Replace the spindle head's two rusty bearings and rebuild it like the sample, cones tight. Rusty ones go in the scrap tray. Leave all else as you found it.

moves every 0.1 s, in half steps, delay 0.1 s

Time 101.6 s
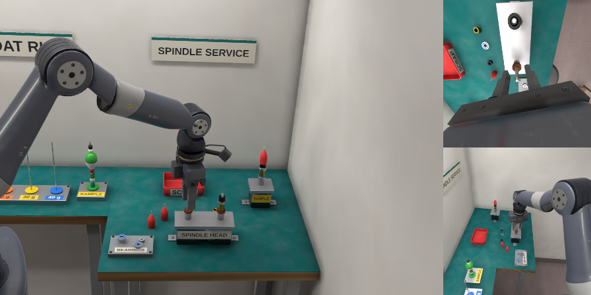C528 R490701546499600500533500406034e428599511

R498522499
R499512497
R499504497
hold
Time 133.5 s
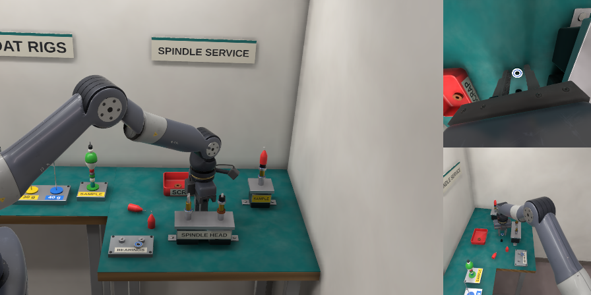C528 R498727571500600500533500406031e440625528

hold
hold
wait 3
R498494499
R498490499
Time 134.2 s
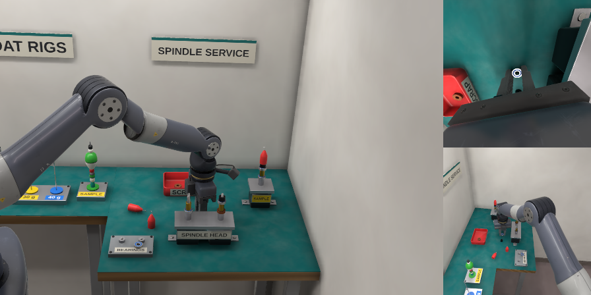C528 R498727571500600500533500406020e440625528

R498482499
R499470497
R499446497
R499424497
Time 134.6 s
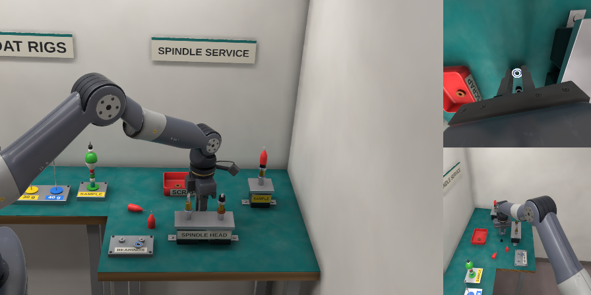C528 R498724571500600500533500406020e439623528

R499410497
R497404493
R495404481
R492410467
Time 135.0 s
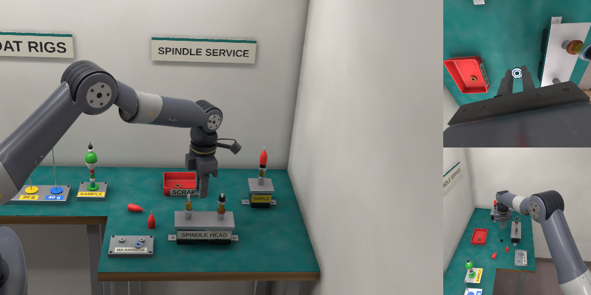C528 R498705571500600500533500406020e435614524

R485420451
R479430435
R476446424
R477464423
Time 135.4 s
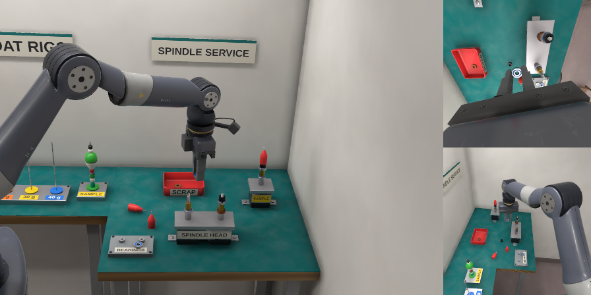C528 R495688560500600500533500406020e428602516

R480484436
R486500458
R494510480
R498512492
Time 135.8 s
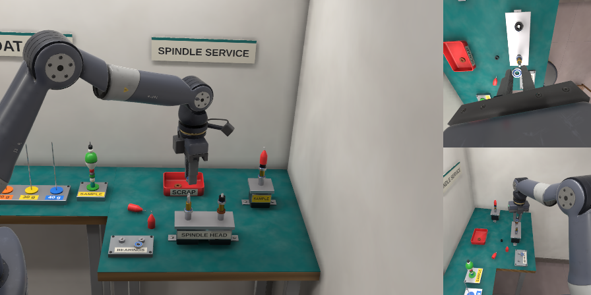C528 R491684547500600500533500406020e423594508

hold
hold
hold
R498510499
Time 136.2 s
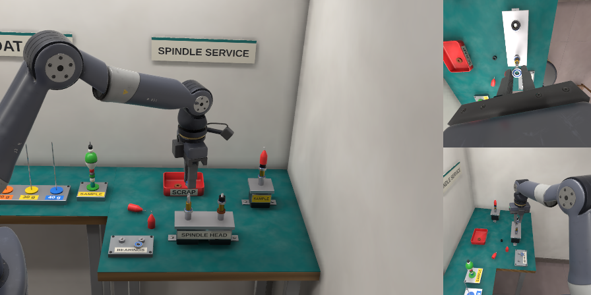C528 R491685546500600500533500406020e423595508

R497522501
R498530499
R498534499
R498530499
